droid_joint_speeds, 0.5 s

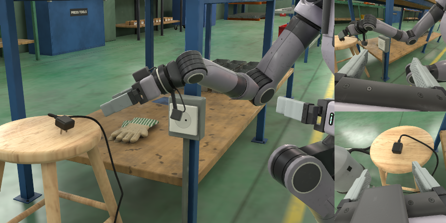R joints 26 16 -23 95 -22 -69 53, 610 -294 543, 81 -38 -45, -44 -89 -5, 94. L joints 3 22 -12 119 -80 71 -68, 334 56 609, 1 -100 -9, -99 0 -11, 94. Torso joints 18. Camera 782 579 794, -32 -90 -29, -94 33 1

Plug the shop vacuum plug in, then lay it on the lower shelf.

[0.36, -0.27, 0.02, -0.83, -0.54, 0.00, 0.57, 0.00, 0.00, 0.00, 0.00, 0.00, 0.00, 0.00, 0.00, 0.00, 0.000]
